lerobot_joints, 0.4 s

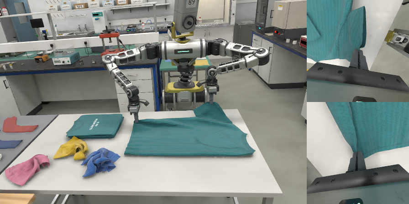R joints 81 69 -115 113 73 -62 -41, 340 -318 854, -3 0 -100, 100 0 -3, 2. L joints 84 52 -114 143 64 -76 5, 239 170 924, 0 0 -100, -100 -1 0, 3. Torso joints 484. Base. Camera 1586 -22 1571, -90 -13 -42, -10 99 -8
{"right_j1.pos": 80.7, "right_j2.pos": 69.1, "right_j3.pos": -115.3, "right_j4.pos": 113.0, "right_j5.pos": 73.2, "right_j6.pos": -61.7, "right_j7.pos": -41.4, "right_grip.pos": 2, "left_j1.pos": 84.2, "left_j2.pos": 52.4, "left_j3.pos": -114.4, "left_j4.pos": 143.3, "left_j5.pos": 64.0, "left_j6.pos": -76.4, "left_j7.pos": 5.2, "left_grip.pos": 2, "t1.pos": 484.2, "forward.pos": 0.0, "left.pos": 0.0, "turn_left.pos": 0.0}

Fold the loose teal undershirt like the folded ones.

{"right_j1.pos": 82.6, "right_j2.pos": 67.0, "right_j3.pos": -113.6, "right_j4.pos": 109.3, "right_j5.pos": 79.5, "right_j6.pos": -65.6, "right_j7.pos": -45.5, "right_grip.pos": 0, "left_j1.pos": 91.6, "left_j2.pos": 53.2, "left_j3.pos": -109.0, "left_j4.pos": 138.9, "left_j5.pos": 77.0, "left_j6.pos": -78.1, "left_j7.pos": -2.7, "left_grip.pos": 0, "t1.pos": 483.4, "forward.pos": -0.1, "left.pos": 0.0, "turn_left.pos": 0.0}
